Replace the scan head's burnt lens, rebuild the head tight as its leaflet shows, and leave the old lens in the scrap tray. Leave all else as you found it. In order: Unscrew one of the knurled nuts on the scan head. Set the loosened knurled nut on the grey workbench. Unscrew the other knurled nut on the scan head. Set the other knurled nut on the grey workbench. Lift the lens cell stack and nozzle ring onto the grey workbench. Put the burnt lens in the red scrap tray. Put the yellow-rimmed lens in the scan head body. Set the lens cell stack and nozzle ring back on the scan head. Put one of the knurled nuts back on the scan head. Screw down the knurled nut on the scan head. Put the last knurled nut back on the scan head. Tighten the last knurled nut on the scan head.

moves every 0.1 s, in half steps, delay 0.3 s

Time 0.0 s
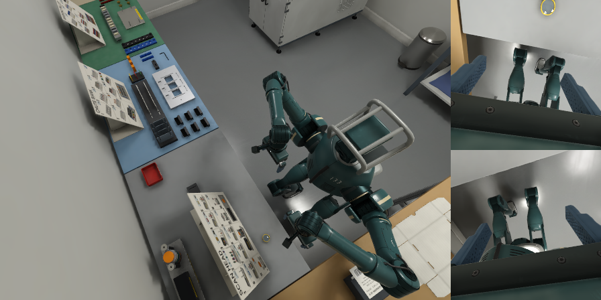C564 R540727350500600499455501589110e546688423 L560743277499600500454500589110e623702239

hold
R500498500 L500498500
R500490500e500490500 L500490500e500490500
R500480500e500480500 L500480500e500480500
R500472500e500470500 L500472500e500470500
R500464500e500464500 L500464500e500464500
R500454500e501460498 L500454500e499458502
R500450500e501458498 L500450500e499458502
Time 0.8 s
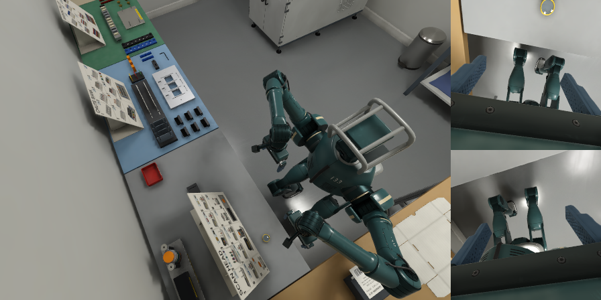C564 R540724350500600499455501589110e546686423 L560741277499600500454500589110e623700239

R500452500e501458498 L500452500e499458502
R500458500e500460500 L500458500e500460500
R500464500e500460500 L500464500e500462500
R500464500e500460500 L500464500e500460500
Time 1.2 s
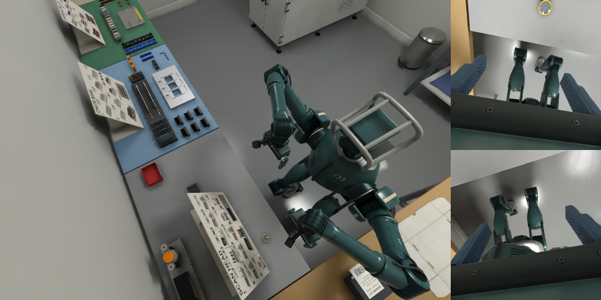C564 R540715350500600499455501589110e546677423 L560731277499600500454499589110e623691239

R500460500e500460500 L500460500e500460500
R500460500e500460500 L500460500e500460500
R500458500e500460500 L500460500e500460500
R500460500e500460500 L500460500e500460500
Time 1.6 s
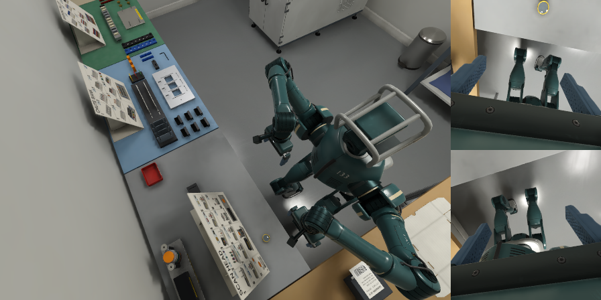C564 R540706349500600499455501589110e546668423 L560722277499600500454500589110e623682239

R500462500e500460500 L500462500e500460500
R500462500e500460500 L500460500e500460500
R500460500e500460500 L500460500e500460500
R500460500e500460500 L500458500e500460500
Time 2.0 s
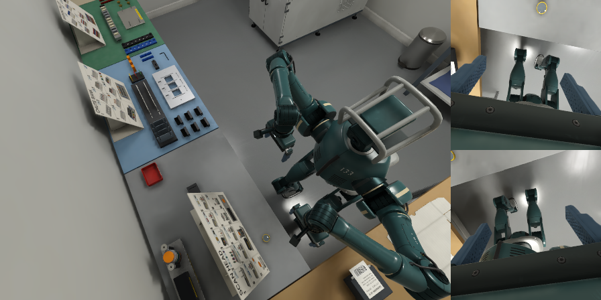C564 R540697349500600499455501589110e546660423 L560713277499600500454500589110e623673239

R500462500e499460502 L500462500e500460500
R500462500e499460502 L500462500e500460500
R500460500e500460500 L500462500e500460500
R500458500e500460500 L500458500e500460500
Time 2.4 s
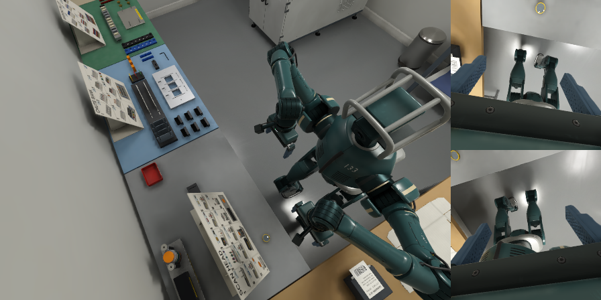C564 R540688349500600499455501589110e546651423 L560704277499600500454500589110e623665239

R500458500e500460500 L500458500e500460500
R500460500e500460500 L500460500e500460500
R500462500e500460500 L500462500e500460500
R500462500e500460500 L500460500e500460500
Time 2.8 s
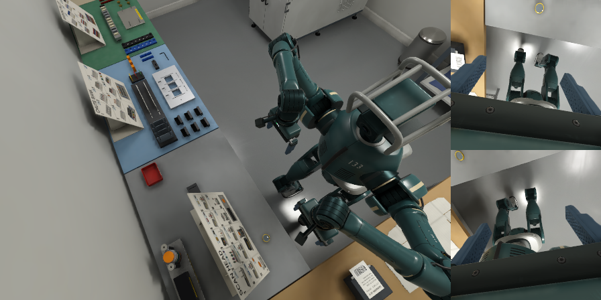C564 R540679349500600499455501589110e546642423 L560695277499600500454500589110e623656239

R500464500e499462502 L500464500e500462500
R500470500e497464501 L500472500e499464497
R500480500e497472503 L500482500e500472496
Re499486502 L500490500
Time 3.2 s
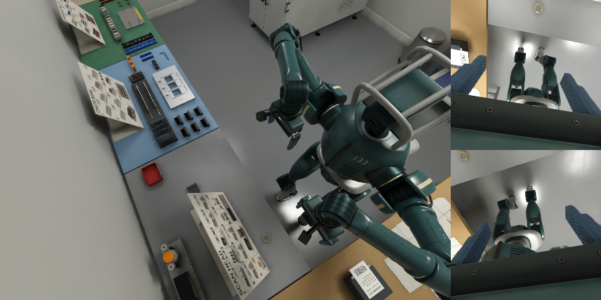C564 R540670349500600499455501589110e546633423 L560687277499600500454500589110e623647239

hold
hold
hold
R500498500
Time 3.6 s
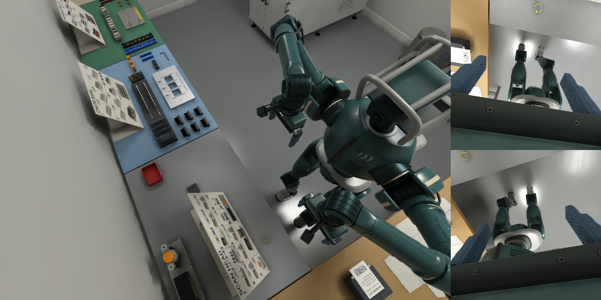C564 R541666349500600499455501589110e546627423 L560682277499600500454500589110e623641239

hold
B501500497
L500500500 B504499491
B508497482
B511496473
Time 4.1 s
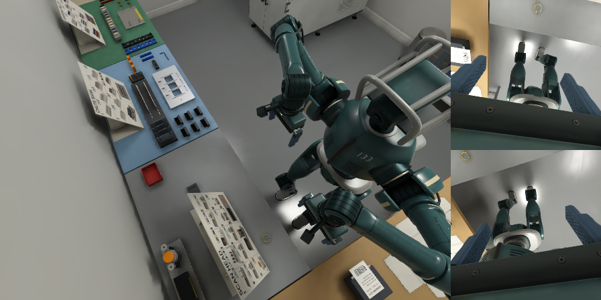C564 R540666350500600499455501589110e546627423 L560682277499600500454500589110e623641239

B514494465
B518493458
B521492451
B523491444
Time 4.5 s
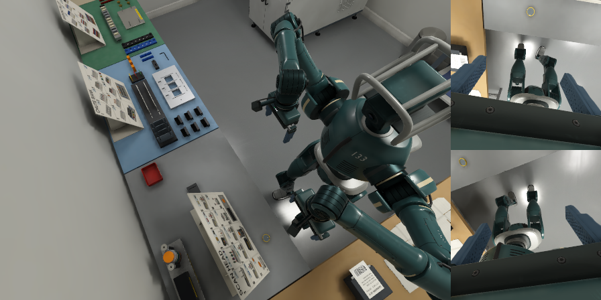C564 R536666355500600499461501592110e546627427 L551682281499600500460500592110e614641239

B525490438
B527489433
B529488428
B531487424
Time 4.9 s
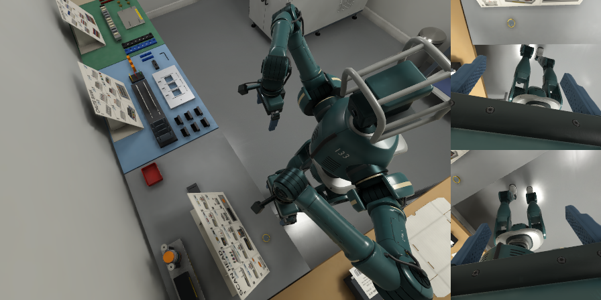C564 R527666368500600499476501597110e548627438 L530682294499600500475499597110e588641241

B532487422
B532486420
B533486419
B533486419
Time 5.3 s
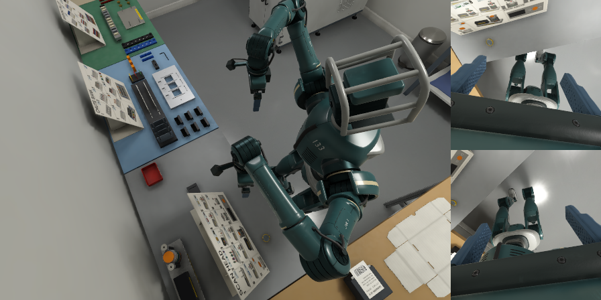C564 R519666390500600499498501600110e554627453 L505682317500600500497500600110e550641253

B533486420
B532486421
B531487423
B530488426
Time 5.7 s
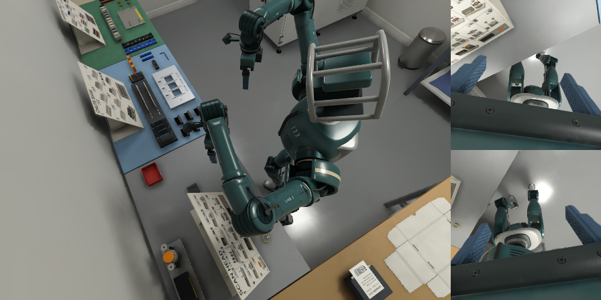C564 R515666416500600499523501597110e565627468 L483682348500600500522500598110e512641275

B528489431
B526490437
B523490443
B521491449
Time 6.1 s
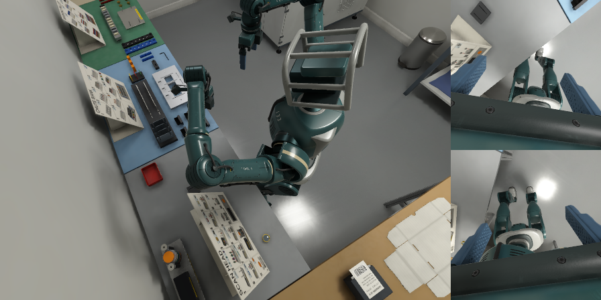C564 R517666441500600499545501589110e578627479 L471682382500600500544500590110e481641304

B518493455
B515495463
B512496471
B509497479
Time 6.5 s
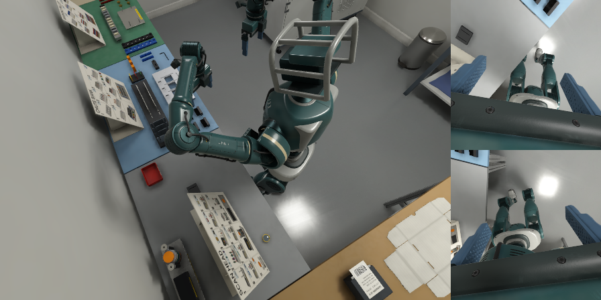C564 R523666458499600499559501581110e589627486 L467682407500600500558500581110e463641331

B505498488
hold
hold
hold
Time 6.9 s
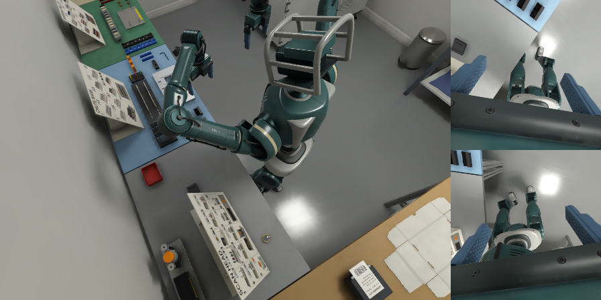C564 R526666465499600499565501576110e596627488 L467682420500600500565500576110e456641345

hold
L500502506503500499500
L500502511507498498500
L501502515512498496500
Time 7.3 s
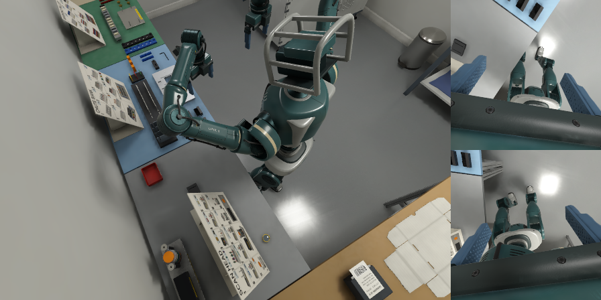C564 R526666465500600500566501576110e596627489 L467682420500600501565500576110e455641347

L499504519517496496500e488520493
L499504525520494493500e484526492
L499502532524494492500e483528489
L497498535529492492500e484530485
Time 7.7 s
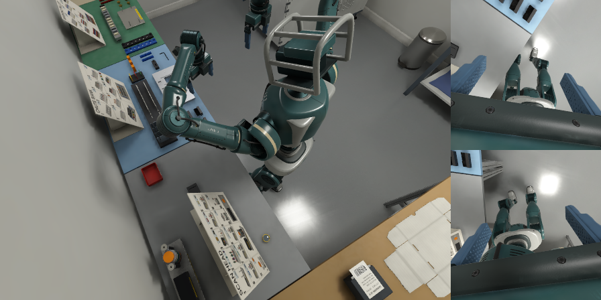C564 R526666465499600500566501576110e596627489 L467683423502600507564493577110e455642346

L498494540534490489500e484536481
L494488543539488487500e483540478
L490480543542486484500e482544474
L486472542545484483500e484548470
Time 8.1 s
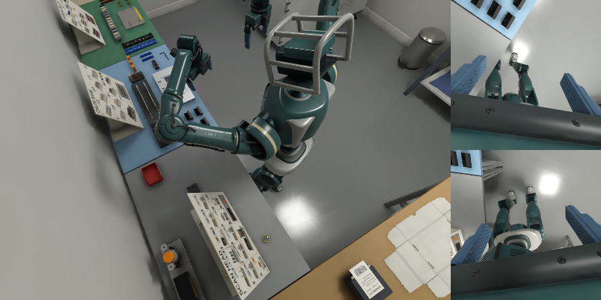C564 R526666466499600500566501575110e596627489 L466683430507596527559474577110e451648344

L479462539550482483500e487550467
L472452534552480481500e489552462
L467442526554478482500e492554459
L458432514558478482500e497556456
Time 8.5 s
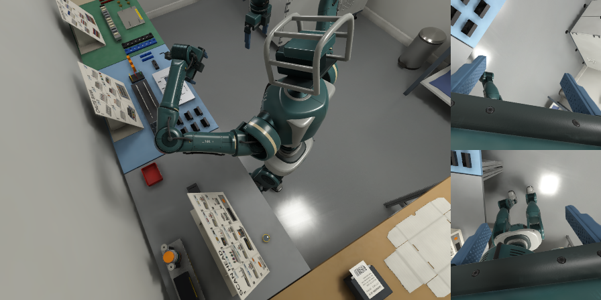C564 R526666465499600500566501576110e596627489 L464678439512581557545444569110e448658338

L451422500560476482500e502558449
L446414486562476483500e508554445
L441406469563476486500e515544444
L442400450564476490500e522540438
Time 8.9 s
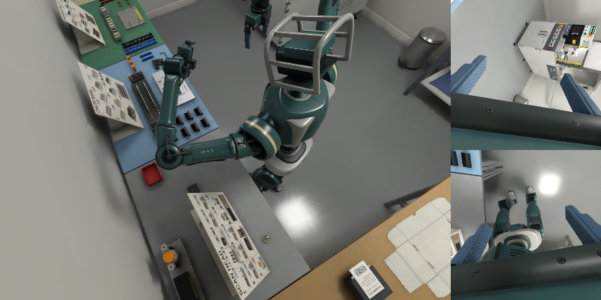C564 R526666466499600500566501575110e596627489 L455664443509548587526414545110e446669330

L449396431566478495500e527540435
L459396416565482499500e531534435
L475396403562486505500e538520435
L493398395560490510500e544510435
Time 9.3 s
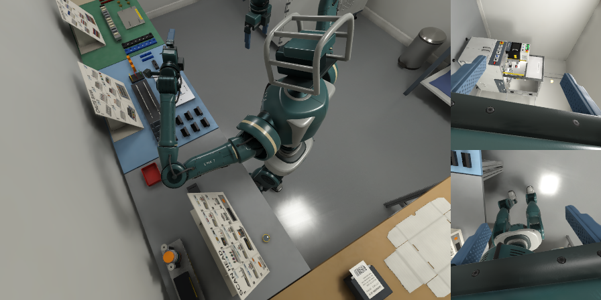C564 R526666466499600500566501576110e596627489 L443643435494502600513401503110e449680317

Re499502497 L512400391558494516500e546504441
L522404393552498520500
L523412400546504520500
L525424413540510518500e530486473
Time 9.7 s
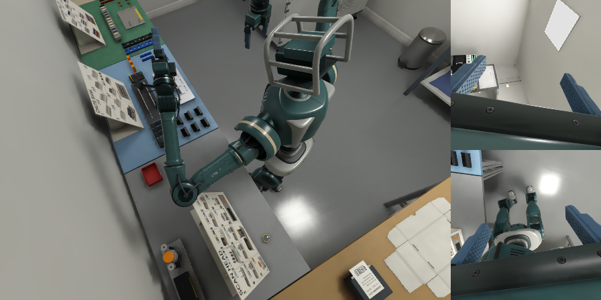C564 R526666465499600499566501575110e596628488 L439621413486457589520411460110e458685303

L530432422536512518500e520488482
L538438429530514522500e511492489
L551446438522520526500e500500500
L565454448517524528500e493500506
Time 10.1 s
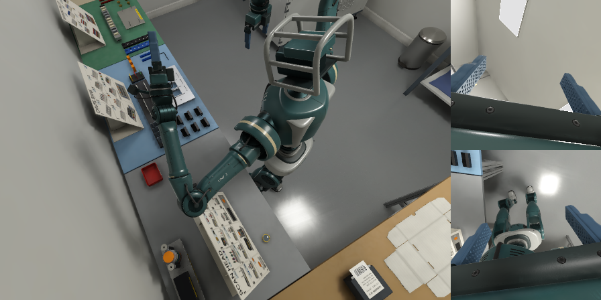C564 R526666465500600500566501576110e596627488 L445602392498428570529433432110e466683294

L574466458512528530500e484504515
Re501500498 L580476469507530533500e538420478
L584486476502532535500e548400475
L613492490495544545500e542384486
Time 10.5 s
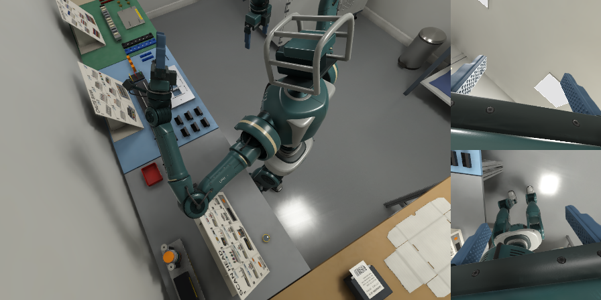C564 R526666466500600500566501575110e596627488 L457591379523420556529451418110e467682293

L649496503487558557500e526378506
L665508516479570565500e509380523
L664524518472576567500e495390536
L647542513468578563500e485408544
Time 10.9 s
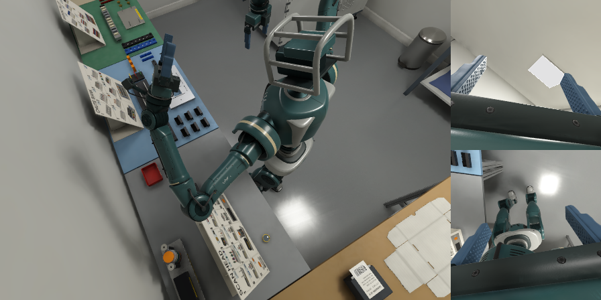C564 R526666465500600500566501576110e596627488 L465590371538423551527457414110e471678290

L616552504466570555500e480430546
L578550493470554544500e481454540
L547544488476540534500e486470531
L534542485478534530500e485478528
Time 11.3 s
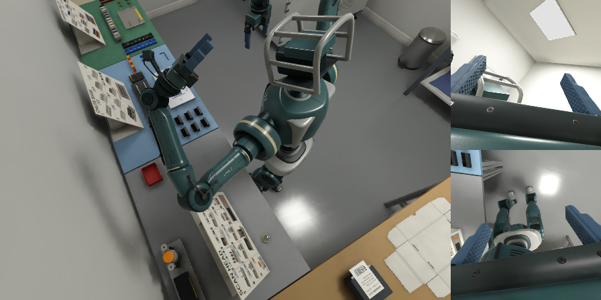C564 R526666465500600500566501576110e596627488 L490594373580452536508449414110e472662293

L525540486478532530500e484480530
L518540487479532528500e484480530
L512538485479530526500e482486530
L506534485480526524500e483490528
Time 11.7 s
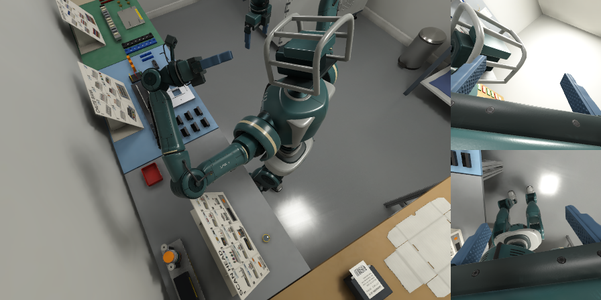C564 R526666465500600500566501576110e596627488 L501604370597480515498434425110e468655301

L501532485483524521500e486492527
L497530486486522520500e486494527
L494526487487520518500e484496524
L494522489487518517500e488496521
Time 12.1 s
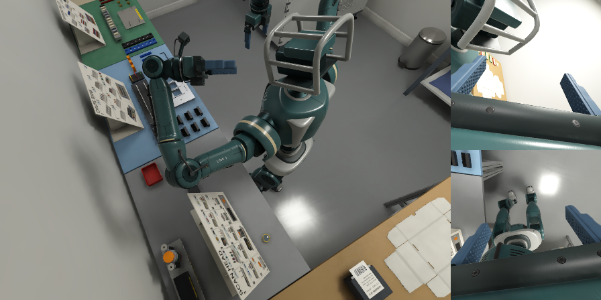C564 R526666465499600500566501576110e596627488 L503612367600500495497423437110e464652307

L494520489490516515500e488498519
L493518491493512512500e490500515
L492514493494510510500e493500512
L493510495495508507500e494500510
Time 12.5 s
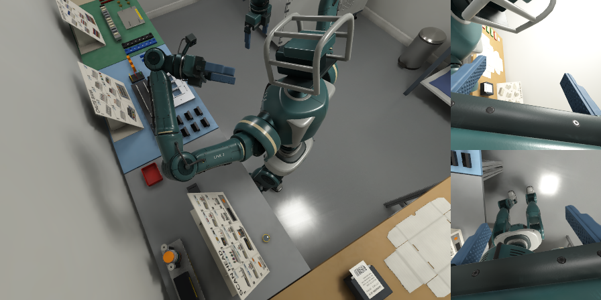C564 R526666465499600500566501576110e596627488 L502617365597512480499416445110e461650313

L495508496496506505500e495500509
L496504499497504503500
L498502499499502502500
hold
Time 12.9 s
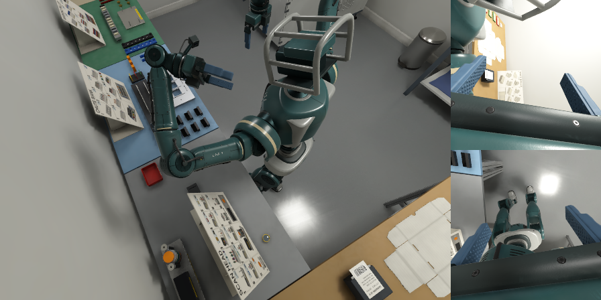C564 R526666466500600500566501576110e596627488 L500620363595518473501414449110e459651316

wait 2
L502500501
L504498501501498498500
L507494505501496498500
L509490505501494496500
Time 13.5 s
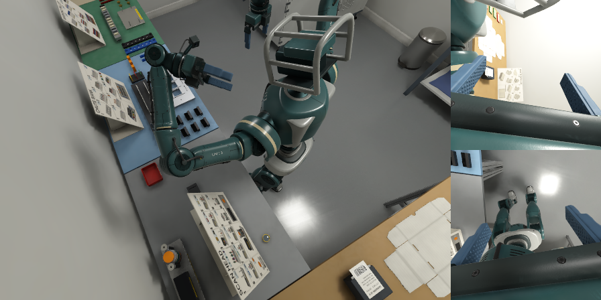C564 R526666465500600500566501576110e596627488 L500621363594519471502414450110e459650316

L514486508502492494500
L517484511505490493500e510494491
L518480513505488491500e512490490
L521476517506486490500e512492490
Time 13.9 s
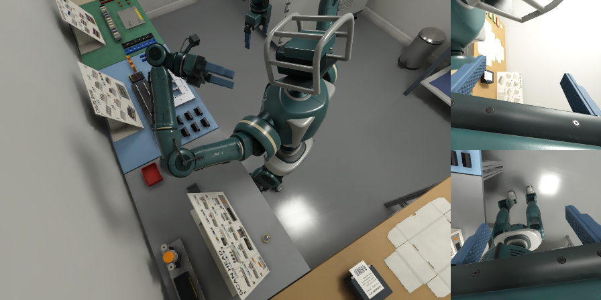C564 R526666466500600500566501576110e596627488 L502619364595517475501414449110e459650316

L523472517506484490500e511494487
L524468520507482488500e514492486
L526466523508480486500e515492484
L525464525510478485500e517494483
